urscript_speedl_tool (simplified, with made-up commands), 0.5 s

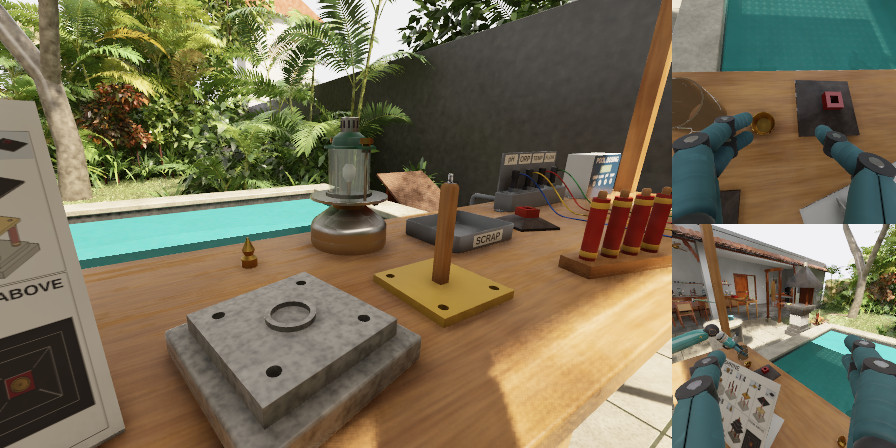R -94 -279 249, -96 7 27, 27 -8 96, 126, tips 0 -75 146, 12 74 147, -12 74 147. L -707 71 138, -19 79 59, 92 -6 38, 69, tips 0 43 146, 12 -42 147, -12 -42 147. Base. Head -14 16. Camera 1083, 0 28 96, 100 0 0

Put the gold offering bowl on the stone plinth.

right: speedl(in_tool([0.000, 0.000, 0.000, 0.00, 0.00, 0.00]), a=5)
right: rq_move(0)
right: set_thumb([0.000, 0.000, 0.000])
right: set_index([0.000, 0.000, 0.000])
right: set_middle([0.000, 0.000, 0.000])
left: speedl(in_tool([-0.053, -0.066, 0.136, 0.19, -0.33, -0.11]), a=5)
left: rq_move(115)
left: set_thumb([0.000, 0.000, 0.000])
left: set_index([0.000, 0.000, 0.000])
left: set_middle([0.000, 0.000, 0.000])
set_base([0.000, 0.000, 0.000])
set_head([0.00, 0.00])
